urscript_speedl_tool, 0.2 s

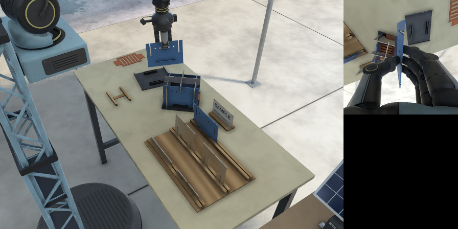R -37 779 1364, 4 99 10, -13 -9 99, 0, tips 0 -12 175, 30 8 178, 0 8 178, -30 8 178. Camera 1940, 0 67 74, 100 0 0

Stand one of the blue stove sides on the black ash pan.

speedl(in_tool([0.102, 0.217, 0.081, -0.04, 0.01, -0.44]), a=5)
rq_move(255)
set_thumb([0.000, 0.000, 0.000])
set_index([0.000, 0.000, 0.000])
set_middle([0.000, 0.000, 0.000])
set_ring([0.000, -0.003, -0.005])
